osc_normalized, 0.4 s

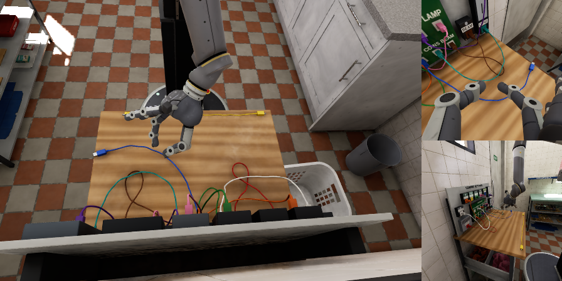R 538 -140 930, 44 -52 -73, -78 -63 -2, 24, tips 0 -25 176, 30 125 156, 0 23 178, -30 125 157. Camera 862 -120 1565, -45 17 -88, 16 98 11

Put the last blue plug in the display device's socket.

[-0.140, -0.198, -0.081, -0.002, 0.007, -0.436, 0.68, 0.000, 0.000, 0.000, 0.000, 0.000, 0.000, 0.000, 0.000, 0.000, 0.000, 0.000, 0.000]
